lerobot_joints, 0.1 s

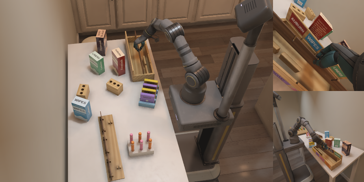R joints 55 43 -25 85 65 63 -113, 306 -434 96, 4 -2 -100, 100 5 4, 0, tips 13 34 104, 18 44 105, 2 44 105. Torso joints 575. Base. Camera 542 996 1373, -10 -64 -76, -99 15 1
{"j1.pos": 55.4, "j2.pos": 43.2, "j3.pos": -25.0, "j4.pos": 84.9, "j5.pos": 65.3, "j6.pos": 63.1, "j7.pos": -112.8, "grip.pos": 0, "thumb_x.pos": 13.3, "thumb_y.pos": 34.2, "thumb_z.pos": 103.9, "index_x.pos": 17.5, "index_y.pos": 43.9, "index_z.pos": 104.7, "middle_x.pos": 1.9, "middle_y.pos": 43.5, "middle_z.pos": 104.7, "t1.pos": 574.9, "forward.pos": 0.0, "left.pos": 0.0, "turn_left.pos": 0.0}

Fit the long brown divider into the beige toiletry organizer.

{"j1.pos": 55.3, "j2.pos": 43.1, "j3.pos": -24.9, "j4.pos": 85.5, "j5.pos": 65.5, "j6.pos": 62.7, "j7.pos": -113.3, "grip.pos": 0, "thumb_x.pos": 18.5, "thumb_y.pos": 64.3, "thumb_z.pos": 86.8, "index_x.pos": 16.0, "index_y.pos": 24.1, "index_z.pos": 93.2, "middle_x.pos": 4.3, "middle_y.pos": 33.0, "middle_z.pos": 98.3, "t1.pos": 574.9, "forward.pos": 0.2, "left.pos": 0.0, "turn_left.pos": 0.0}
